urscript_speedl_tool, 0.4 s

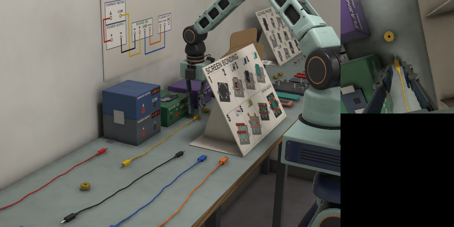R 97 617 1770, 3 100 6, 87 0 -50, 27. Base. Camera 659, 0 34 94, 100 0 0

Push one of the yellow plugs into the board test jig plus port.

speedl(in_tool([-0.001, 0.001, 0.022, 0.00, 0.00, 0.00]), a=5)
rq_move(205)
set_base([0.000, 0.000, 0.000])
